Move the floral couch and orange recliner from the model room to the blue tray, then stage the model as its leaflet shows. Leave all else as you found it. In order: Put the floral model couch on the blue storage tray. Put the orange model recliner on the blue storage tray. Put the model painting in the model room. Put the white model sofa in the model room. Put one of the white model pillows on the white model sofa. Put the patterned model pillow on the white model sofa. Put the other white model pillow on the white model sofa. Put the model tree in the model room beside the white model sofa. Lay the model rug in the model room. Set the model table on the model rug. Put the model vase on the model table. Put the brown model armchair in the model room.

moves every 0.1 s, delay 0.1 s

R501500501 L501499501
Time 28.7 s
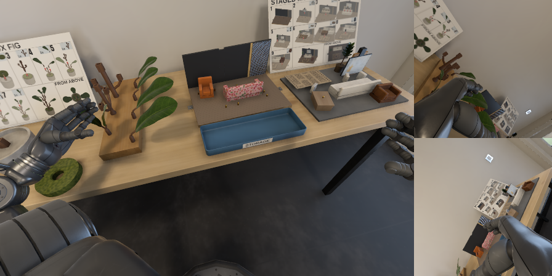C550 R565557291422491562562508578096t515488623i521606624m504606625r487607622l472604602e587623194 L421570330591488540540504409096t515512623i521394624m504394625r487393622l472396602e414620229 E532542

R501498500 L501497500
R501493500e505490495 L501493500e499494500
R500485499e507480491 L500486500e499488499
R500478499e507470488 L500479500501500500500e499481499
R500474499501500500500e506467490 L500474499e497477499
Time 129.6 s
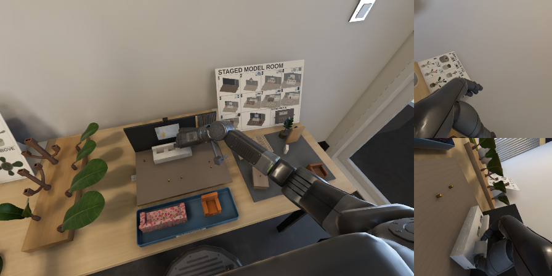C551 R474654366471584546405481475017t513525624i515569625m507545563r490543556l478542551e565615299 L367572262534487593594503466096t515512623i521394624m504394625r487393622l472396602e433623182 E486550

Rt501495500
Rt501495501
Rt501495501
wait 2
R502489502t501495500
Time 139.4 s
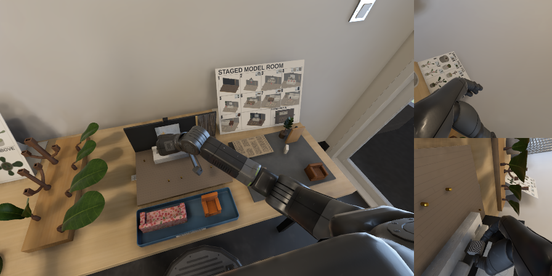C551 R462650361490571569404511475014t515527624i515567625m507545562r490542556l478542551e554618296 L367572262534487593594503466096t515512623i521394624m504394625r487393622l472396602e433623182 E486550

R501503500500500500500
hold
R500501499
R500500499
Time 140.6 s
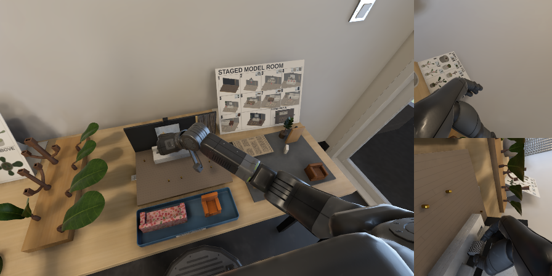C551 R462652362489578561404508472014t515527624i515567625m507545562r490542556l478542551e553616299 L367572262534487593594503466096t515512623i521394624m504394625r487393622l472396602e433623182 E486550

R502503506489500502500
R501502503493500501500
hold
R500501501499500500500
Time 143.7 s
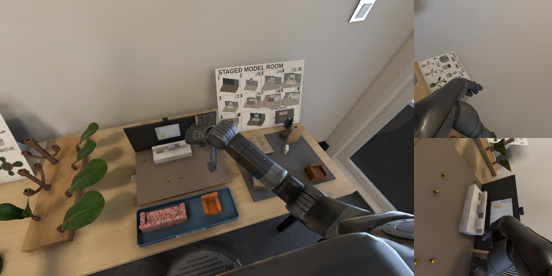C551 R495648364515585550404501527021t515522624i515573625m506544574r490540564l479539559e569622288 L366572262534487593594503466096t515512623i521394624m504394625r487393622l472396602e433623182 E486550

R543503503501521499500e508509478
R542503503501521499500
R542503503500521499500
R542503503501522499500
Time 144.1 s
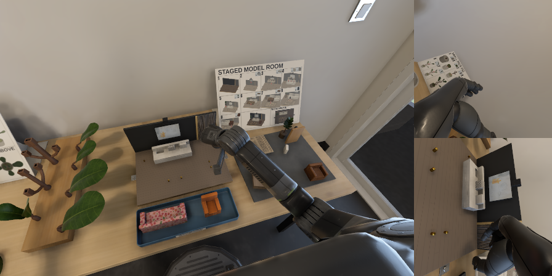C551 R511649365529585545415501552021t515522624i515573625m506544574r490540566l479539560e572625280 L366572262534487593594504466096t515512623i521394624m504394625r487393622l472396602e433623182 E486550

R542503503501521499500
R542503504501521499500
R543503504500521499500
R543503504500522499500
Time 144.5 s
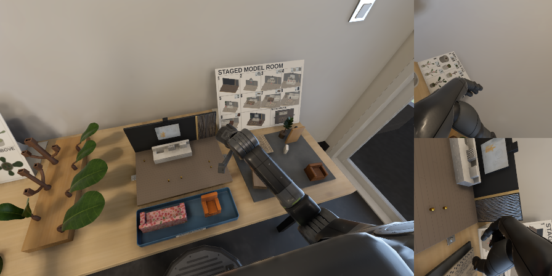C551 R526650366539584537430501571021t515522624i515573625m506544574r490540566l479539560e574626276 L366572262534487593594504466096t515512623i521394624m504394625r487393622l472396602e433623183 E486550

R542503504501521499500
R542503504501522499500
R543503504500521499500
R542503504500521499500
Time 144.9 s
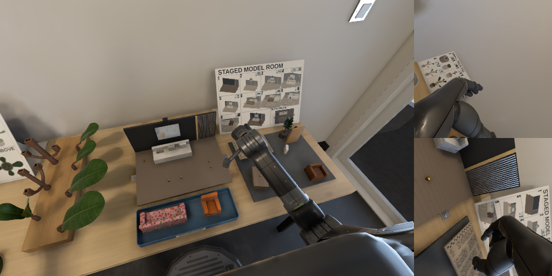C551 R542651366548584526452501588021t515522624i515573625m506544574r490540566l479539560e574627272 L366572262534487593594504466096t515512623i521394624m504394625r487393622l472396602e433623182 E486550

R543504504500521499500
R543503504500521499500
R543502504500521499500
R543502504500521499500
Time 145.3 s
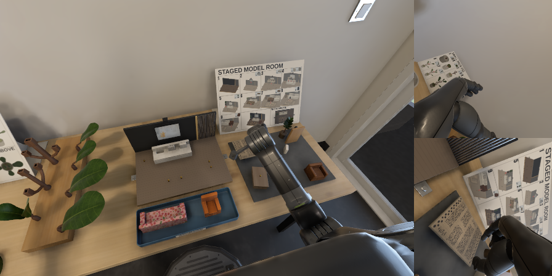C551 R560652367555583510481501598021t515522624i515573625m506544574r490540566l479539560e574627271 L366572262534487593594504466096t515512623i521394624m504394625r487393622l472396602e433623182 E486550

R543503504501521498500
R543503504501521498500
R541503504500520498500
R537502504500519499500
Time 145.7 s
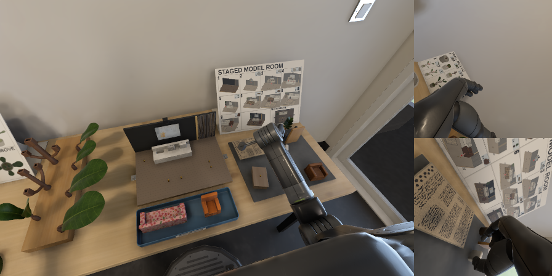C551 R576653367556582495508500600021t515522624i515573625m506544574r490540566l479539560e573627274 L366572262534487593594504466096t515512623i521394624m504394625r487393622l472396602e433623182 E486550

R531502504500516499500
R525501503500512499500
R514500502
R506500501500503500500
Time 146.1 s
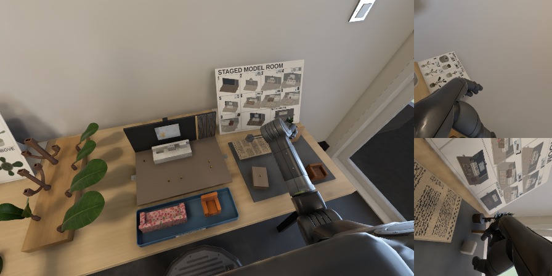C551 R586653368556582486525500597021t515522624i515573625m506544574r490540566l479539560e573626277 L366572262534487593594504466096t515512623i521394624m504394625r487393622l472396602e433623182 E486550

hold
hold
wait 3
R499501501
hold
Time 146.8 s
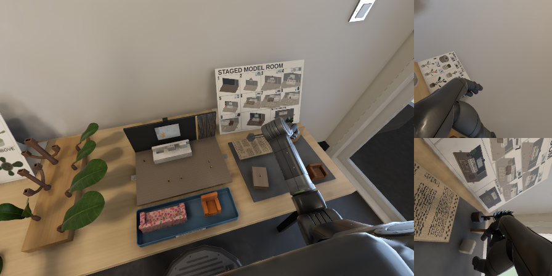C551 R586654368555582485526500597021t515522624i515573625m506544574r490540566l479539560e573626277 L366572262534487593594504466096t515512623i521394624m504394625r487393622l472396602e433623182 E486550

hold
hold
R500506502t500497500i500503500
R500513502500501499500
R500516501i500502500
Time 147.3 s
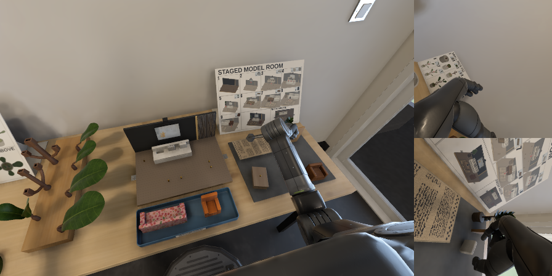C551 R586656368555582485526500597024t515520624i515575625m506544574r490540566l479539560e572626277 L366572262534487593594504466096t515512623i521394624m504394625r487393622l472396602e433623182 E486550

R499514501
R499508501
R499504501
hold
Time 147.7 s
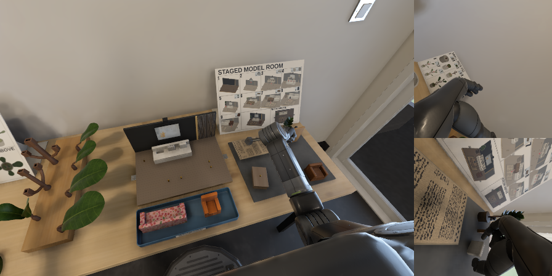C551 R586659368556582485526500596025t515519624i515575625m506544574r490540566l479539560e571626276 L366572262534487593594504466096t515512623i521394624m504394625r487393622l472396602e433623182 E486550

hold
Rt500505500i500495500
Rt500511500i500489500
Rt500511500i500488500
Rt500502500i500498500
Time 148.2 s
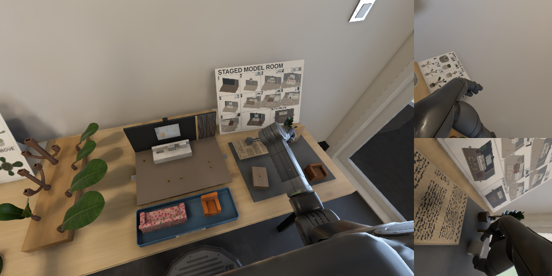C551 R586659368556582485526500596015t515526624i515568626m506544574r490540566l479539560e571626276 L366572262534487593594504466096t515512623i521394624m504394625r487393622l472396602e433623182 E486550

Rt500505499i501494498m500500498r500501499l500500499
Rt501510497i502490496m500500497r500500497l501500497
Rt501512497i501489497m500500497
Rt501513497i501489497m500500497r500500497l501501497
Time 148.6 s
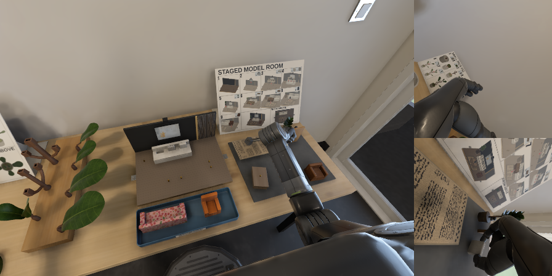C551 R586659368556582485526500596014t515526624i516567625m506544572r490540564l479539558e571626276 L366572262534487593594504466096t515512623i521394624m504394625r487393622l472396602e433623182 E486550

Rt501512497m500500497r500500497l501501497
Rm500500497
Rm500500497r500500497l500500498
R500498501
R500488501m500500497r500501497l500500498
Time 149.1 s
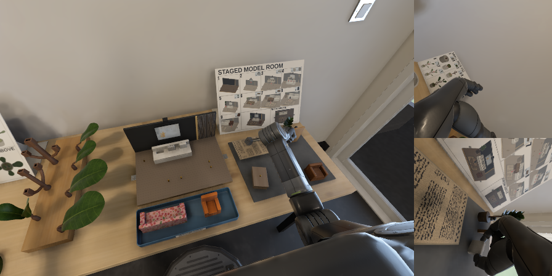C551 R586659368556582485526500596013t515527624i515567625m506544568r490540560l479540554e571626276 L366572262534487593594504466096t515512623i521394624m504394625r487393622l472396602e433623182 E486550

R496478500500498500500
R482477498500492499500m500500497l500501498
R465484496499485498500
R453492494499480497500m500501498r499501499e500504489
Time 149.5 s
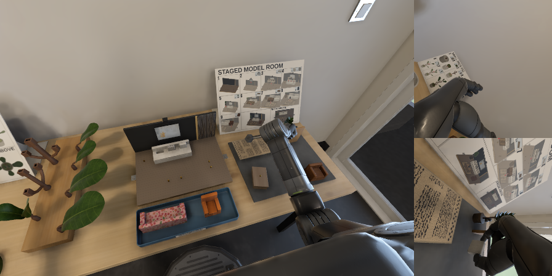C551 R584653368556582487523499597013t515527624i515567625m506544565r490541557l479540552e572626276 L366572262534487593594504466096t515512623i521394624m504394625r487393622l472396602e433623182 E486550

R450495494499479497500
R450497493500478497500
R451498493499478498500r500501499l500501499
R452498493499478498500
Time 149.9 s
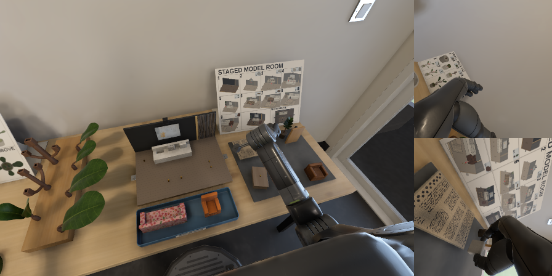C551 R564651366562579505493500600014t515527624i515567625m506545563r490542557l478541551e571628271 L366572262534487593594504466096t515512623i521394624m504394625r487393622l472396602e433623182 E486550

R451498494499478498500
R451498494500478497500
R451498494500477497500
R452498494500478497500
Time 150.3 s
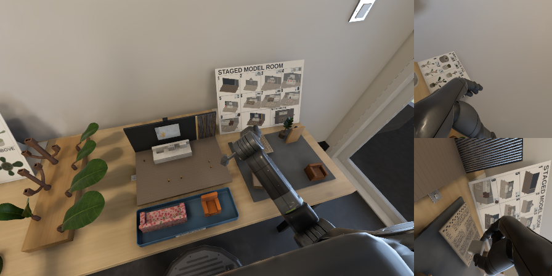C551 R545650363561576522465501594014t515527624i515567625m506545563r490542556l478542551e570629270 L366572262534487593594504466096t515512623i521394624m504394625r487393622l472396602e433623183 E486550

R452498494500478498500
R451497494500478498500
R452498494500478498500
R452497494501477498500
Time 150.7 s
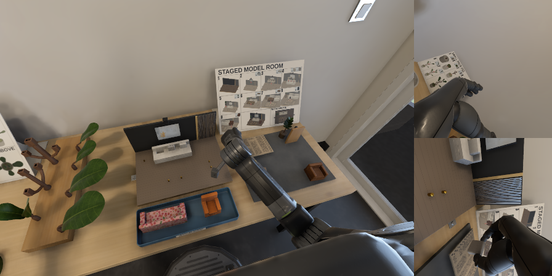C551 R529649362556575537443503582014t515527624i515567625m506545563r490542556l478542551e569629271 L366572262534487593594504466096t515512623i521394624m504394625r487393622l472396602e433623183 E486550

R452498494501477498500
R453497494501477498500e498496512
R454498494501478498500e497496514
R454497494501478498500
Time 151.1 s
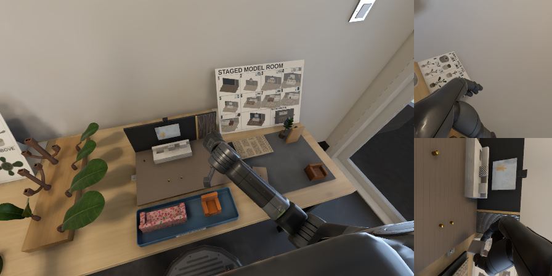C551 R510648359545572553421504562014t515527624i515567625m506545563r490542556l478542551e567628274 L366572262534487593594504466096t515512623i521394624m504394625r487393622l472396602e433623183 E486550

R453498494501478499500
R453497495502478499500
R454498495502478499500
R454498495502478499500
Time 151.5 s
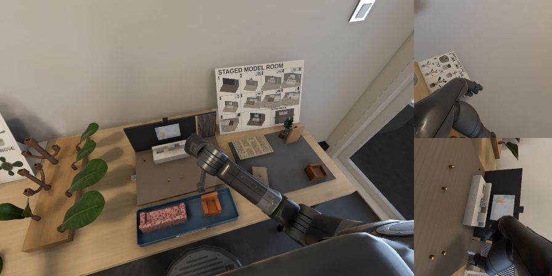C551 R492647357530570565407505537014t515527624i515567625m506545563r490542556l478542551e565627279 L367572262534487593594503466096t515512623i521394624m504394625r487393622l472396602e433623182 E486550

R454497495502477499500
R455497495502478498500
R454497495502478498500
R454497495502478499500
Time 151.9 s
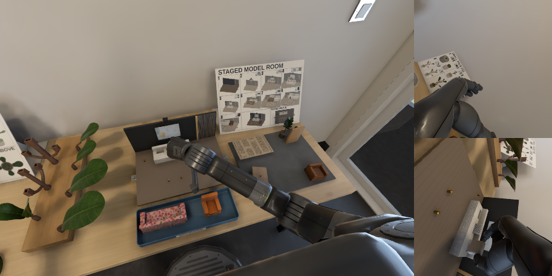C551 R474646355512567573401507509014t515527624i515567625m506545563r490542556l478542551e561624287 L367572262534487593594503466096t515512623i521394624m504394625r487393622l472396602e433623182 E486550

R455498496501478499500
R461502500501481499500
R468506504501485499500
R480509510500491500500
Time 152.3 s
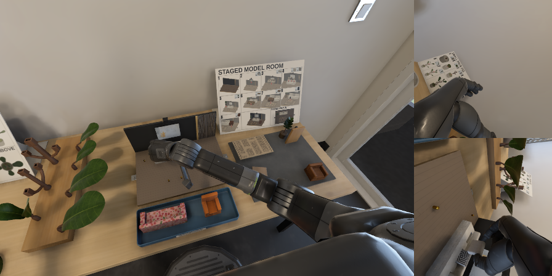C551 R455645354492565575402510480014t515527624i515567625m506545563r490542556l478542551e553618297 L367572262534487593594503466096t515512623i521394624m504394625r487393622l472396602e433623182 E486550

R490510514
R497507512
hold
hold
